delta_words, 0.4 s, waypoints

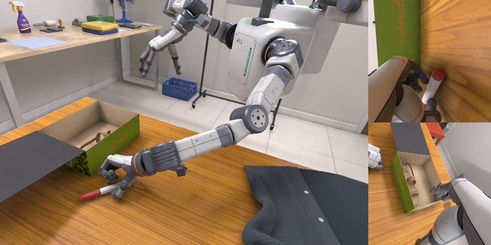R -53 239 699, 0 100 0, -94 0 -35, 96, tips 15 -12 123, 21 106 124, 4 106 125, -13 107 122, -28 104 102. L -166 489 420, -56 76 -33, 51 0 -86, 16, tips 17 -25 106, 17 -69 108, 6 -43 74, -10 -40 66, -22 -39 60. Camera 492, 4 52 85, 100 -8 0

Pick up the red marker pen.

R right 0 L down 2 close 5t501496501i501505500r500501500l500501500
